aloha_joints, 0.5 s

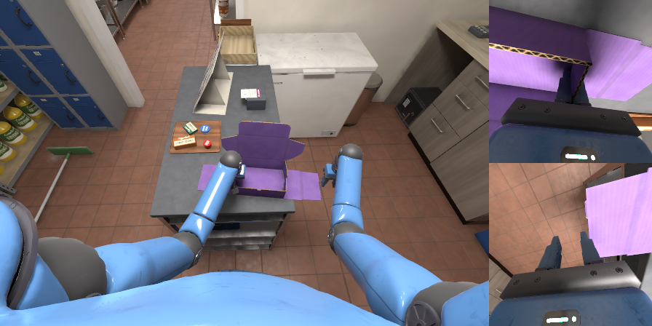R joints 13 23 69 0 -93 -13, 561 -325 24, 0 1 -100, -1 100 1, 38. L joints -16 12 84 -4 -82 17, 552 95 23, 26 0 -97, -1 100 0, 7. Torso joints 803. Base. Camera 97 7 837, 55 6 -83, 10 -99 0
[-0.281, 0.216, 1.460, -0.072, -1.429, 0.296, 0.07, 0.224, 0.407, 1.208, 0.003, -1.622, -0.232, 0.41, 0.803, 0.000, 0.000, 0.000]

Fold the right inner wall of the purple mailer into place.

[-0.279, 0.221, 1.433, -0.072, -1.410, 0.295, 0.00, 0.232, 0.415, 1.144, 0.045, -1.572, -0.241, 0.41, 0.803, 0.000, 0.000, 0.000]
